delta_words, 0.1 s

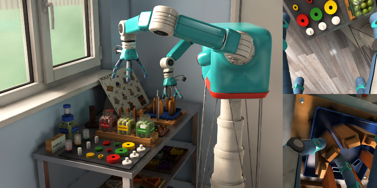R 175 618 2123, 13 98 -17, -80 0 -59, 20, tips 0 -17 123, 88 0 116, 0 16 122, -82 0 119. L -58 363 1611, 0 100 0, 5 0 100, 126, tips 0 73 123, 73 0 123, 0 -73 123, -73 0 123. Base. Camera 732, 0 27 96, 100 1 0

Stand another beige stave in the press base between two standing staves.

R up 12 open 3t500499501i508500494m500502501r489500492 L right 0 B500500500
